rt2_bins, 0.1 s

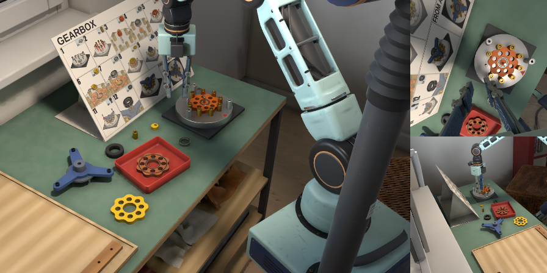R 606 -33 105, 0 0 -100, -58 -81 0, 29. Base. Camera -346 660 903, 59 -50 -63, -62 -78 4

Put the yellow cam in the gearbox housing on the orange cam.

0 128 144 124 129 128 124 201 128 128 128
